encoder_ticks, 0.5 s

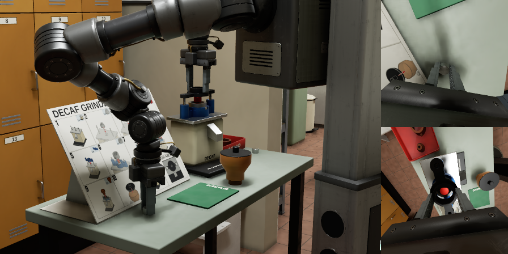R joints 106 4 -112 91 -69 16 77, 522 -44 258, 0 0 -100, -98 -18 0, 53. L joints 69 52 -124 127 -53 -39 52, 276 328 15, 0 0 -100, -97 23 0, 24. Torso joints 793. Base. Camera -814 1095 510, 75 -62 -21, -64 -77 0
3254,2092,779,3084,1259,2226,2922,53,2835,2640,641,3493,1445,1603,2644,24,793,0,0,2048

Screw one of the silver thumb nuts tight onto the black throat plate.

3240,2089,773,3078,1265,2213,2919,45,2835,2640,641,3493,1446,1603,2643,15,793,0,0,2048
